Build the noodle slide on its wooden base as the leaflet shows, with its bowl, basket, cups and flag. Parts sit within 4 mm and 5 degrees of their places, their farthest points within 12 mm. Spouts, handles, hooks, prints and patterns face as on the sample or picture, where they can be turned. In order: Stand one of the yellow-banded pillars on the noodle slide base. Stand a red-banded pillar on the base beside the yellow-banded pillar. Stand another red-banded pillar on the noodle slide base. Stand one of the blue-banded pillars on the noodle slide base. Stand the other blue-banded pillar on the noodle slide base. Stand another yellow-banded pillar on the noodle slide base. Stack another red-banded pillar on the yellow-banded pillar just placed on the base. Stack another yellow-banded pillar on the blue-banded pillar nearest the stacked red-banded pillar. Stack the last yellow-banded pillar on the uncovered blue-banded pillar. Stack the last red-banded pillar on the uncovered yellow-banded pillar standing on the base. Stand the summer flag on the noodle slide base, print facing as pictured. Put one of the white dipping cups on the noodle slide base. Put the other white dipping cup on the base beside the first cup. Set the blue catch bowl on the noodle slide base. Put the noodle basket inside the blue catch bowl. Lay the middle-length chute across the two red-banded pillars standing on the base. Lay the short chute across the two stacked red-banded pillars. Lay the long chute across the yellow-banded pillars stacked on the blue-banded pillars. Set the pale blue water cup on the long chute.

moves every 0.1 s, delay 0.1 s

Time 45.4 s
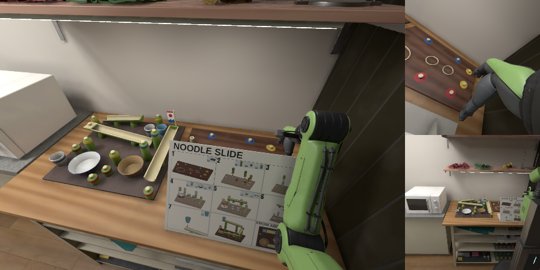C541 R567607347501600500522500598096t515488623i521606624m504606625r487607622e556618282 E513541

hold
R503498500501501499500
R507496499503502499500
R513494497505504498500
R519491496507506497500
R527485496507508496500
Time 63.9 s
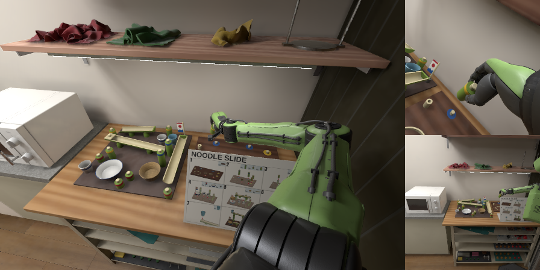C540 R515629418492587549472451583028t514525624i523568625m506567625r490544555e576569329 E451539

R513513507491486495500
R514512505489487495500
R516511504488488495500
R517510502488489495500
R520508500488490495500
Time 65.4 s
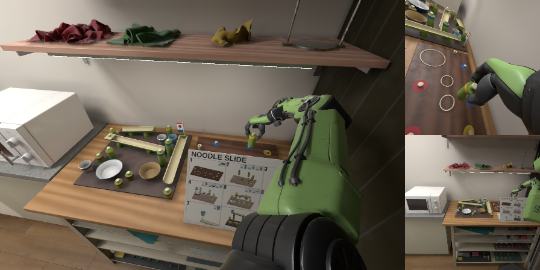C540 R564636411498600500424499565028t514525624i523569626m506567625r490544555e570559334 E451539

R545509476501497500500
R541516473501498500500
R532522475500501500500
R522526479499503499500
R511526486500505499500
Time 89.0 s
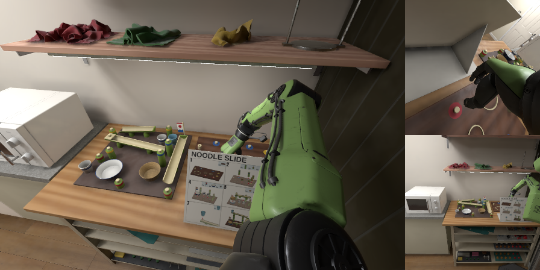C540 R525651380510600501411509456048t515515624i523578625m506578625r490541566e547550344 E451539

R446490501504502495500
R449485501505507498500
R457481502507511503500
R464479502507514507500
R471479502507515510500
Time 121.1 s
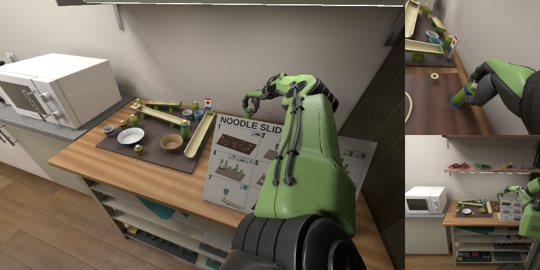C540 R556612434493599512454486587034t515522624i524571625m506571625r490542556e561551339 E451539

R499482500500496500500t500493500i500506500r500499505
R500479500500496500500r500499506
R500476500500497500500r500499506
R500477500500497500500r500499505
R499485499r500499504
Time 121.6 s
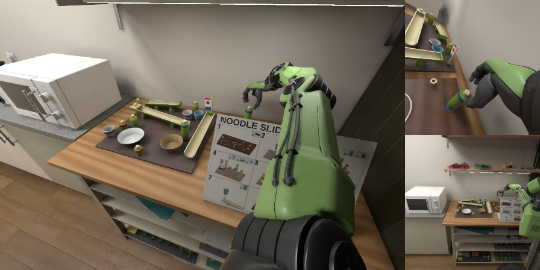C540 R556600434492599512447486584048t515515624i524577625m506578625r490540564e559549340 E451539

hold
hold
hold
R491499497500495500500
R480497494500490500500
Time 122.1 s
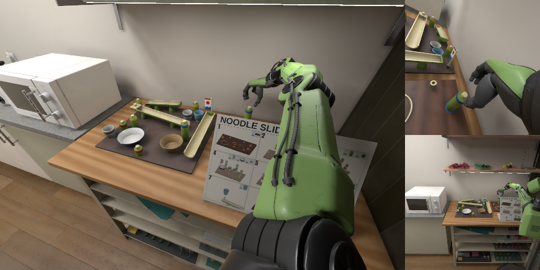C540 R556599434492599512446486583048t515515624i524577625m506578625r490540566e559548340 E451539

R469495493500487500500
R461496491500484501500
R455498489500483501500
R452499487500483501500
R450498485500484501500
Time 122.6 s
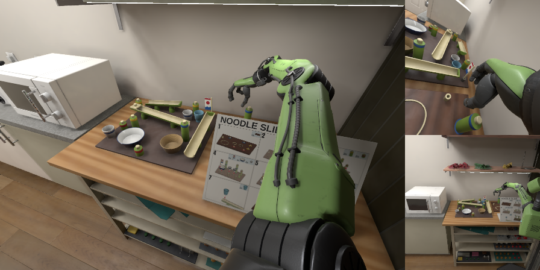C540 R536598429488599509425485565048t515515624i524577625m506578625r490540566e557544340 E451539

R450498484500486501500
R450498483500487500500
R451499482500489500500
R451499481500491500500
R452500480500492500500
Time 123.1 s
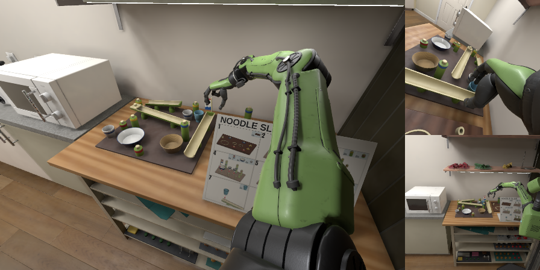C540 R508597419486599506412485544048t515515624i524577625m506578625r490540566e552536340 E451539

R452500479500494500500
R453501478
R457502480501500501500
R464504483501503501500
R475507488501504501500
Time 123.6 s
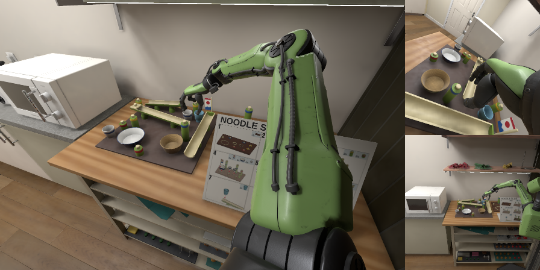C540 R484598408486599506409485539048t515515624i524577625m506578625r490540566e545528339 E451539

R485509492500505501500
R494506496
R499502499500501500500
hold
hold
R500508500500503500500
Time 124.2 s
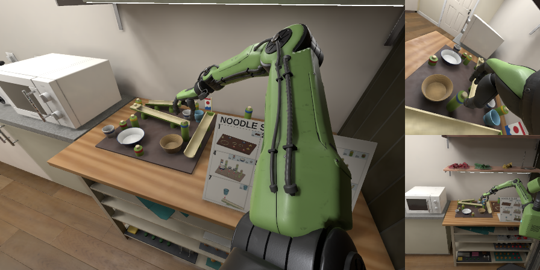C540 R478601405486599507412485544048t515515624i524577625m506578625r490540566e543526339 E451539

R500516500500507500500
R500521500500509500500
R500520500500509500500
R500517499501508500500
R499513499501506500500
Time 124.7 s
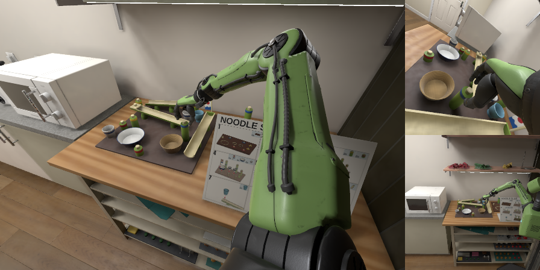C540 R478610405487599508418484555048t515515624i524577625m506578625r490540566e542528340 E451539

R499510499500505500500
R500507500500504500500
R500504500
hold
hold
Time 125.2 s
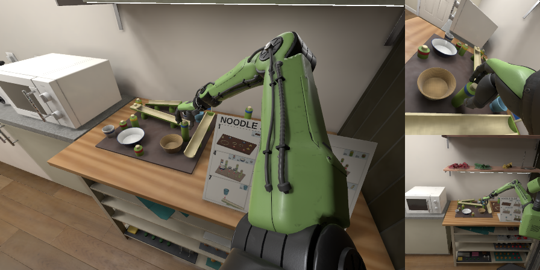C540 R478614405488599510422484561048t515515624i524577625m506578625r490540566e541529341 E451539

Rt500504500i500496500m500496500
Rt500512500i500488500m500488500
Rt500512500m500488500
Rt500511500i500490500m500489500
Rt500500499i500499500m500499500
Rt501508498i499497499m500497498r500500499
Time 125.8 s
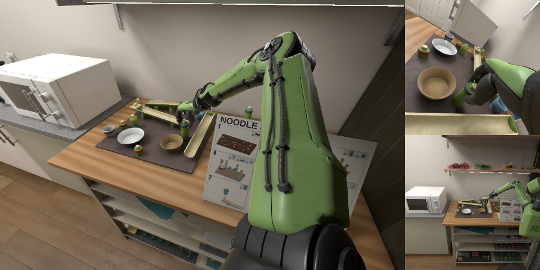C540 R478614405488599510422484561030t515523625i524568626m506568626r490540566e541529341 E451539

Rt501516496i499493498m500494497r500500497
Rt502521494i499491497m500491496
Rt502520495r500500497
Rt502520494i498489497m500490496r500500497
Rt502520495m500490497
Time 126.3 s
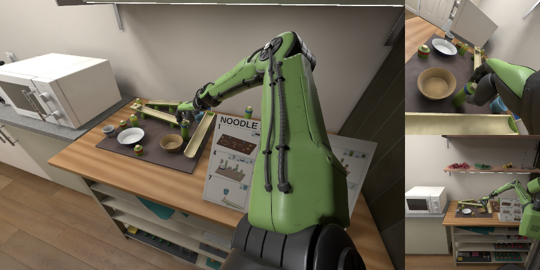C540 R478614405488599510422484561028t515524624i524568625m506567625r490540562e541529341 E451539

Rr500500497
hold
Rr500501497
R500499500
R499493501500498500500
R499486502499495501500r500501499
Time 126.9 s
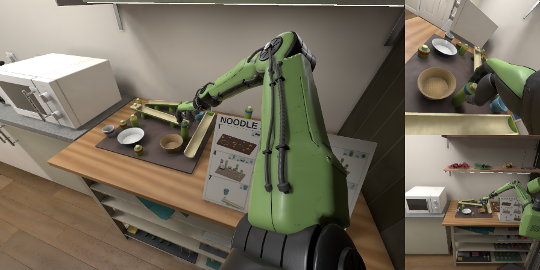C540 R478614405488599510422484561028t515524624i524567625m506567625r490541558e541529341 E451539

R499479503499493501500
R500472504500493501500
R501462508500493502500r500501499
R504457512501494502500
R513465520501499501500
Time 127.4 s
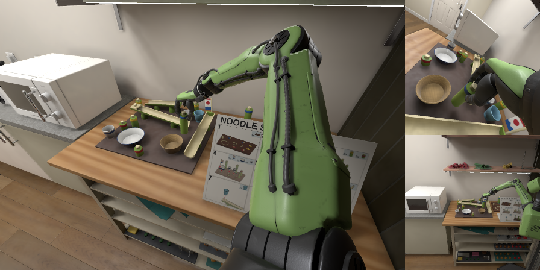C540 R478598408484598507415482550028t515524624i524567625m506567625r490542556e543525339 E451539

R521477526501505500500
R522489526500507499500
R519495521499507498500
R510498512
hold
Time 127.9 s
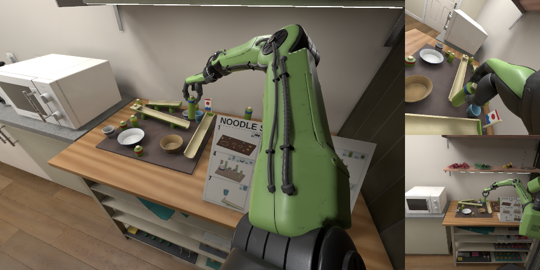C540 R488590420486599508420483557028t515524624i524567625m506567625r490543556e541527340 E451539

hold
hold
B500500496
R500500500 B500500484
B500500466
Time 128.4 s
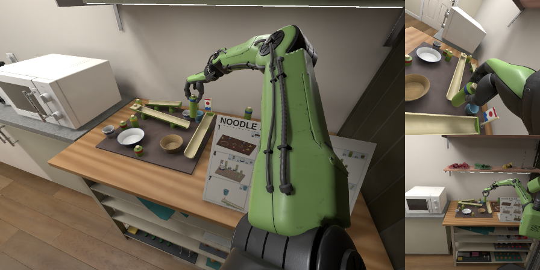C540 R488590421486599509420483557028t515524624i524567625m506567625r490543556e541527340 E451539

R503500500 B500500450
B500500440
R502500500 B500500435
R500499500 B500500435
B500500441
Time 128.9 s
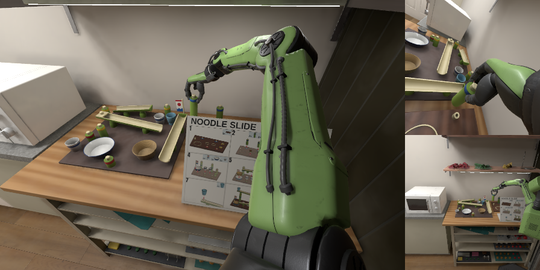C540 R488590421486599509420483557028t515524624i524567625m506567625r490543556e544527339 E451539

B500500452
B500500466
R498500500 B500500483
R496500499
hold
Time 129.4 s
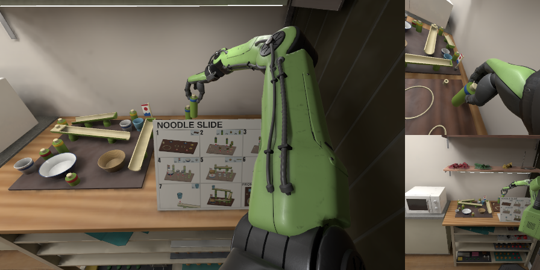C540 R488590421486599509420483557028t515524624i524567625m506567625r490543556e540527340 E451539

hold
hold
hold
R512500506499502499500
R524500513499504499500
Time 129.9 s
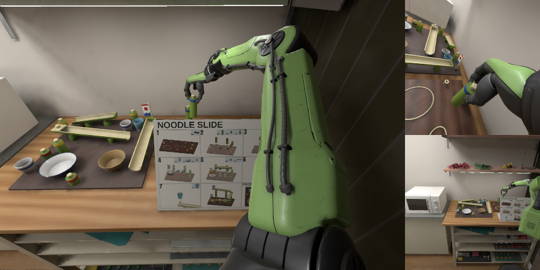C540 R488590421486599509420483557028t515524624i524567625m506567625r490543556e540527340 E451539

R535501518499506499500
R542502520500508499500
R546502520500510500500
R547502519501512500500
R547506518501513500500
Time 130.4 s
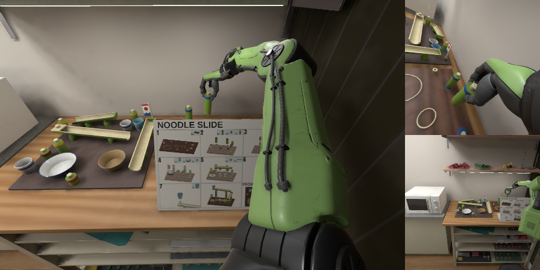C540 R507591430488599509428485567028t515524624i524567625m506567625r490543556e544533341 E451539

R544513516501514500500
R534523511500513498500
R522529506499511498500
R510528503499508498500
R503523500499506499500
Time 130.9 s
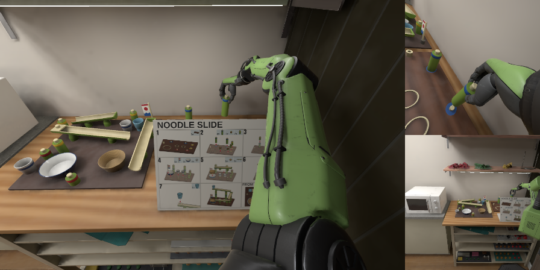C540 R528600437492599512446486583028t515524624i524567625m506567625r490543556e548541342 E451539

R501513499500503499500
hold
hold
hold
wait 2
R499499500
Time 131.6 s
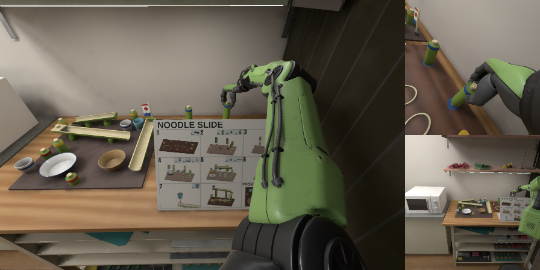C540 R529607438494599512450487585028t515524624i524567625m506567625r490543556e548543343 E451539

hold
hold
hold
R500501499
R500504498
R500505499500501500500
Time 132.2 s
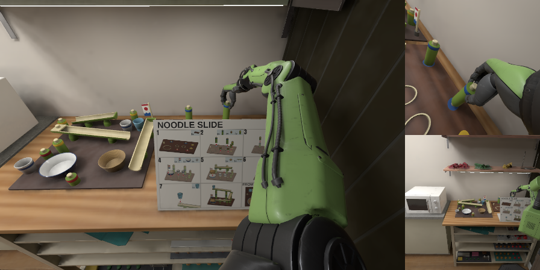C540 R529607437494599512450487585028t515524624i524567625m506567625r490543556e548543343 E451539

R500506500500502500500
R500507500500503500500
R500507499500503500500
R500507499500503500500t501521495i499490498
R499508500500503500500
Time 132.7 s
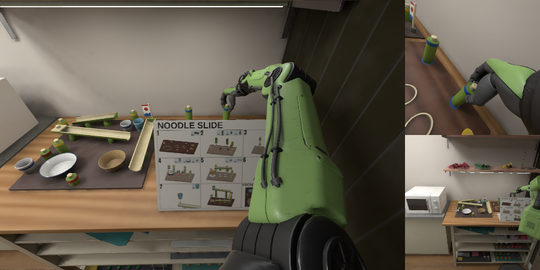C540 R529611437494599512454487588028t515524624i524567625m506567625r490543556e548544343 E451539

R499510500500503500500
R500510500
R501508500499501500500
hold
hold
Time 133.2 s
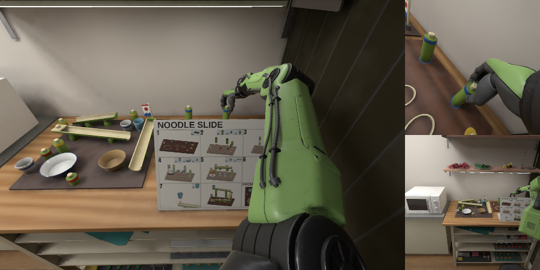C540 R529613438494599512457487589028t515524624i524567626m506567625r490543556e548545344 E451539

R500502500500499500500t501515496i499493498m499493497
R500500500500498500500t500505499i500498499m500497499
Rt500499500i500501500m500501500
R500499499t500498500i500502500m501502500
R500493499499498500500t500497500i500504500m500504500
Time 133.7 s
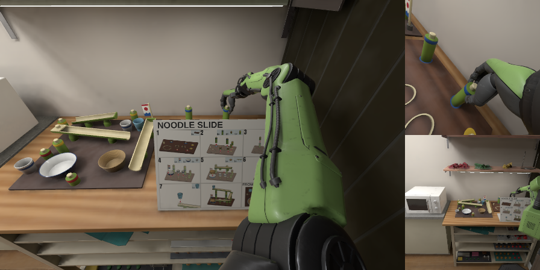C540 R529613438494599512456487589032t515522625i525569626m506569625r490543556e548544343 E451539

R500486500500495500500t500496500i500504500m500504500
R499478500500494500500t500493500i500509500m500509500r500498504
R500475498499493501500i499507500m500507500r500499505
R503477491496492503500t500497500r500499505
R508483483492491505500r500499506
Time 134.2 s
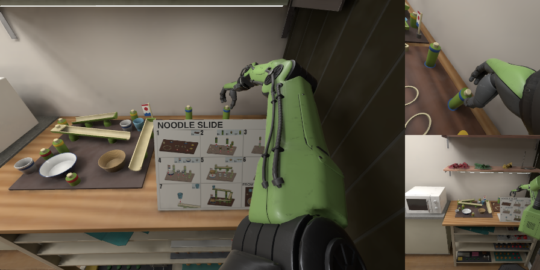C540 R529602436491599508446488583048t515515625i524578625m506578625r490541561e549542342 E451539

R511491475489491506500r500499505e511502497
R511497470488491506500
R512501467487490506500
R512504465487490506500r500500501
R512507466487490505500
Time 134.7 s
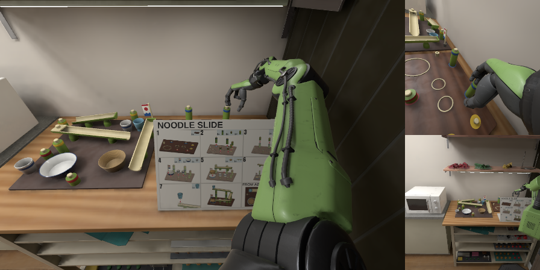C540 R535601421482597486434498575048t515515625i524578625m506578625r490540565e554544341 E451539

R512510467488490503500
R510511471489490501500
R507511477492492500500
R504506487496496500500
R501502495
